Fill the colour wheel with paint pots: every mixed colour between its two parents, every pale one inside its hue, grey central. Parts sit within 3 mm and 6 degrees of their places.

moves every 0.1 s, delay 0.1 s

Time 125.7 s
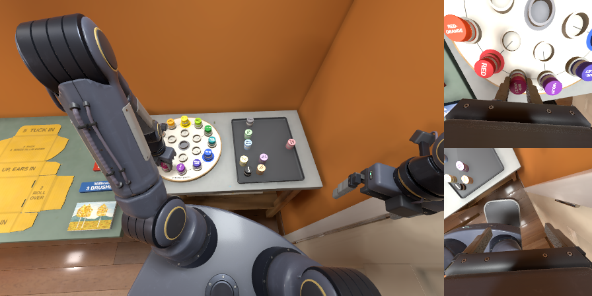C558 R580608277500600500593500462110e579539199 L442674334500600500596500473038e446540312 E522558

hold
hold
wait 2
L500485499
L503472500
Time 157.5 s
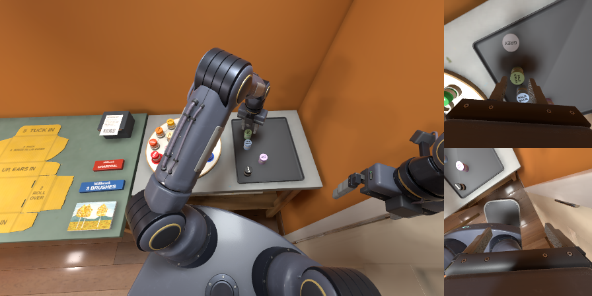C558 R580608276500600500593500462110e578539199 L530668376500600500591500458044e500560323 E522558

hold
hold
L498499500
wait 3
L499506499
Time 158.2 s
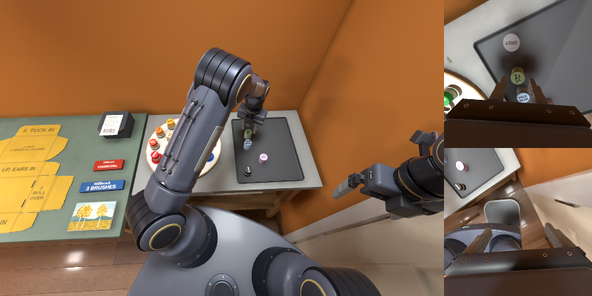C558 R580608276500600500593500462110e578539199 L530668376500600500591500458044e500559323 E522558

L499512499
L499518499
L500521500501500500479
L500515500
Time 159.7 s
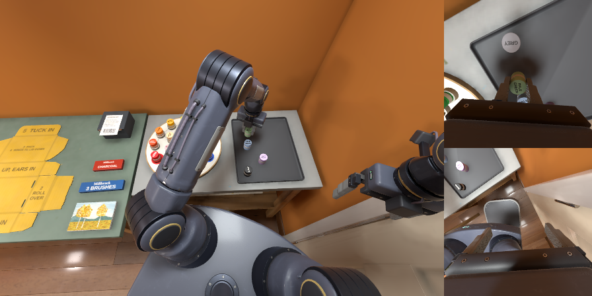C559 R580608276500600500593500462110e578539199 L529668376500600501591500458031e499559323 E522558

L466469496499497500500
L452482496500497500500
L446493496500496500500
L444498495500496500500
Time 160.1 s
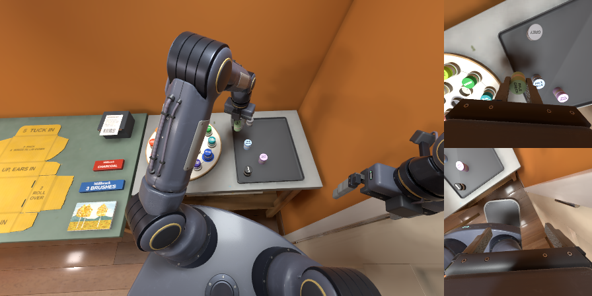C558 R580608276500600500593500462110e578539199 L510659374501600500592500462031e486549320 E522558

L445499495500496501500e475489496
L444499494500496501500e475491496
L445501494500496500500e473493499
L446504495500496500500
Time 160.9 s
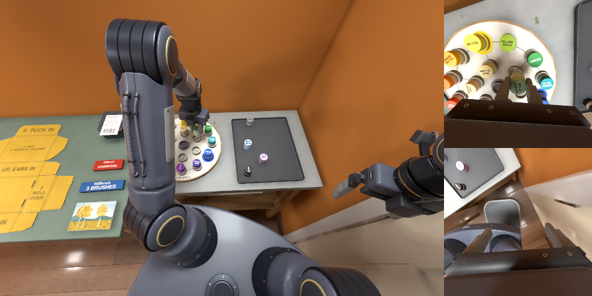C558 R580608277500600500593500462110e579539199 L471666371501600500596499471031e467546322 E522558

L499510499
hold
hold
hold
L499502500
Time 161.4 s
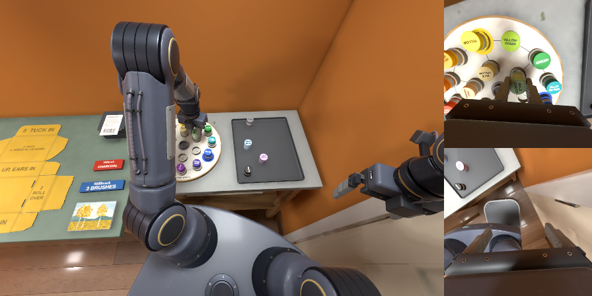C558 R580608276500600500593500462110e579539199 L470669371500600500596500471031e468548324 E522558

L499506500
L499510499
L500512499500499500513
L500508499
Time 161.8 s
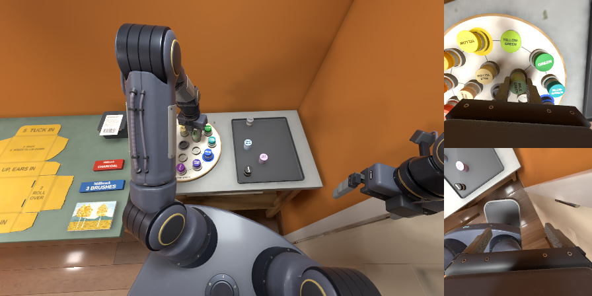C558 R580608276500600500593500462110e579539199 L470673371500600500596500471031e468550327 E522558

L500503499500500500500
hold
hold
hold
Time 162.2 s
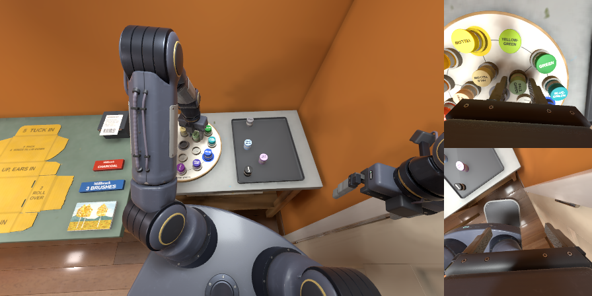C558 R580608276500600500593500462110e579539199 L470674371500600500596500471044e468550327 E522558

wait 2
L500484499
L503470499
L521473496500502500500
L540484493500504500500
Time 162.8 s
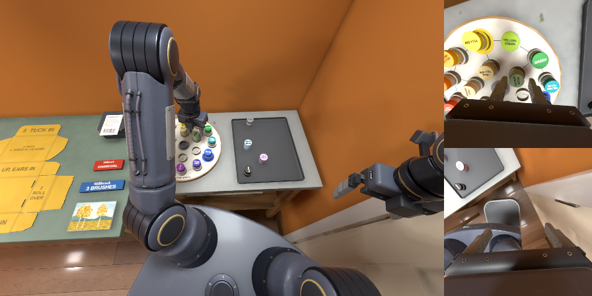C558 R580608276500600500593500462110e579539199 L474665371500600500595500470044e469546322 E522558

L550493491500505500500
L552498491500505500500
L552499491500506500500
L552500490500506500500
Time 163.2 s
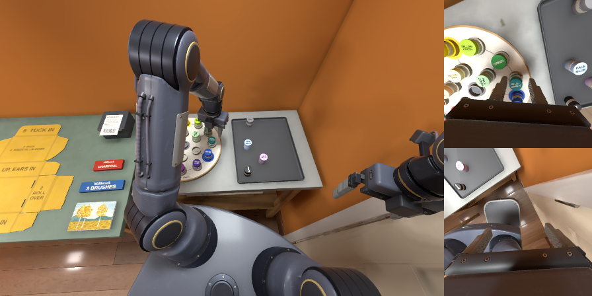C558 R580608277500600500593500462110e578539199 L496664367500600500593500462044e480546318 E522558

L553501490500506500500e532507493
L553502490500506500500e532508494
L547503492500505500500e527509496
L540505493500504499500e523510498
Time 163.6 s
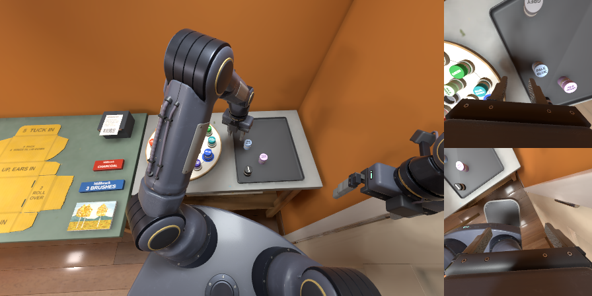C558 R580608276500600500593500462110e578539199 L519665363499600500589501455044e493549316 E522558

L528508495500503499500
L518509496
L508506498
hold
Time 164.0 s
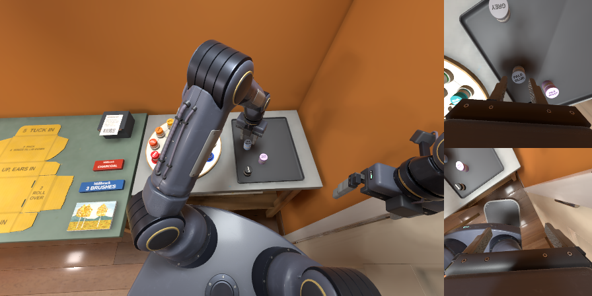C558 R580608276500600500593500462110e578539199 L528668361500600500588500452044e499553316 E522558

hold
hold
hold
L499506499
L499513499
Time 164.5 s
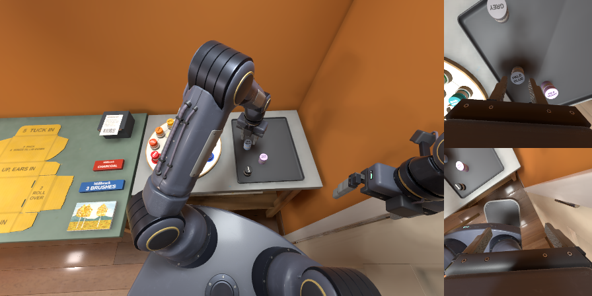C558 R580608276500600500593500462110e578539199 L528668362500600500588500452044e499553317 E522558

L499519499
L499521500500500500479
L499515500
L500507499
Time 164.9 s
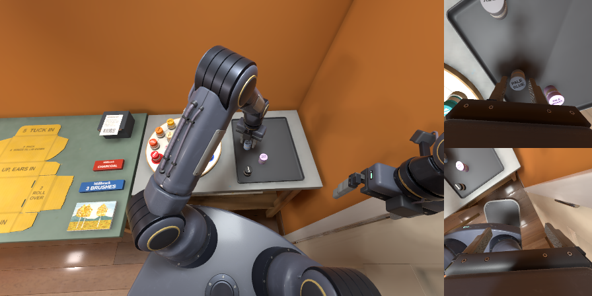C558 R580608276500600500593500462110e578539199 L528677362500600500588500452044e502558320 E522558

hold
hold
L499499500500500500466
hold
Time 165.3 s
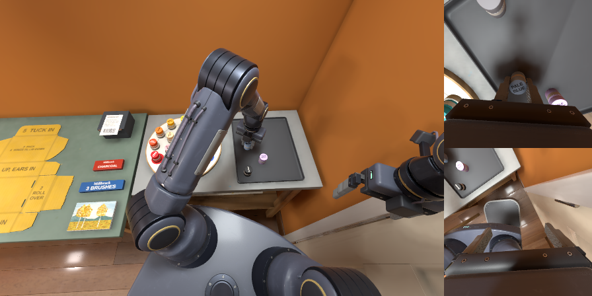C558 R580608276500600500593500462110e578539199 L528678361500600500588500452031e502558320 E522558

hold
hold
L499487500
L498474499
L492463498
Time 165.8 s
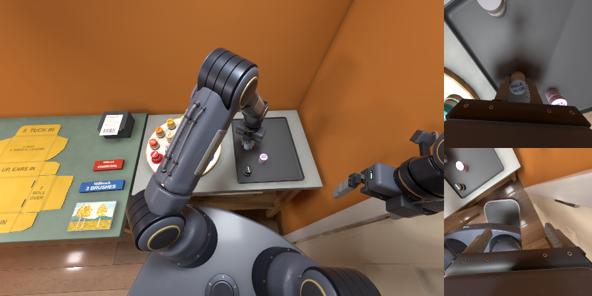C559 R580608276500600500593500462110e578539199 L528674362500600500588500452031e500555318 E522558

L483461497500499500500
L468470496500498500500
L454482494500498500500
L447493493500497500500
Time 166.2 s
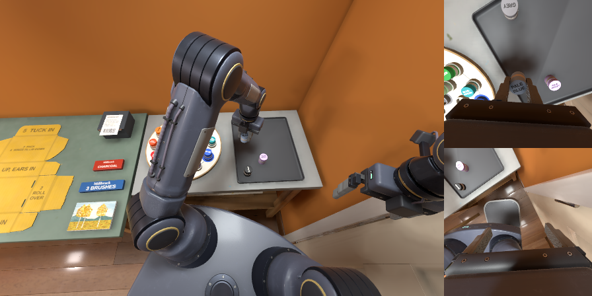C558 R580608276500600500593500462110e578539199 L518660360500600500589500454031e488545313 E522558

L446498492500497500500
L445499492500497500500
L445500493500497500500
L447502493500497501500
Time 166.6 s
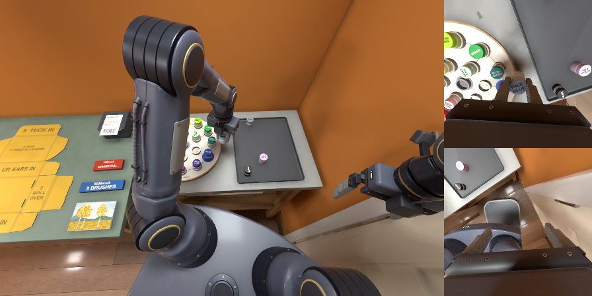C558 R580608276500600500593500462110e579539199 L495659357501600500591499458031e474540311 E522558

L449505493500497501500
L456511494
L464518495500499500500
L481520497500499500500
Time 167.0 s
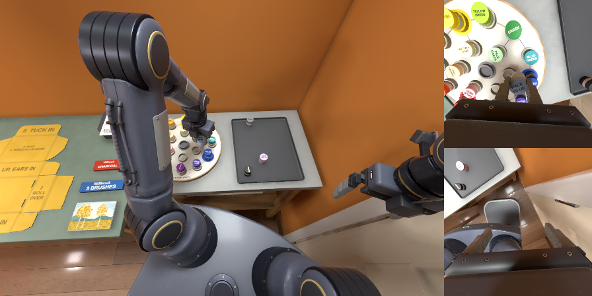C558 R580608277500600500593500462110e579539199 L474663355500600500592500461031e465540313 E522558

L493518498
L499510499
L500503499
hold
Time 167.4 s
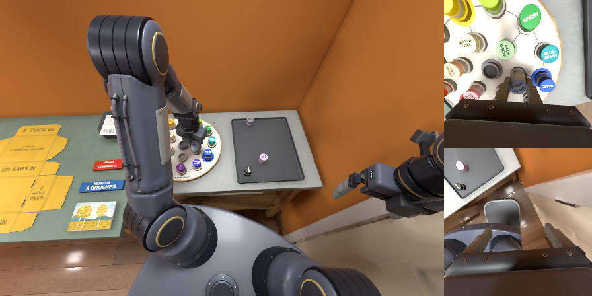C559 R580608277500600500593500462110e579539199 L471670354500600500592500462031e465542317 E522558

hold
L500501499
L500505500
L500510500
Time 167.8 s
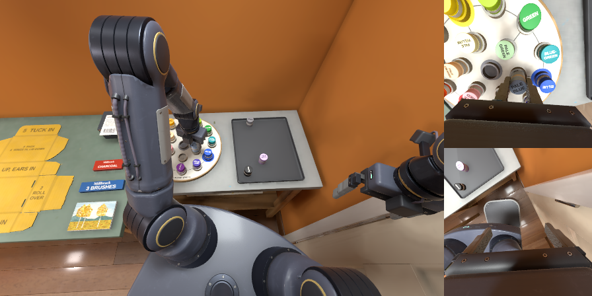C558 R580608277500600500593500462110e579539199 L471671354500600500592500462031e465543318 E522558

L500512499500500500513
L500508499
hold
hold
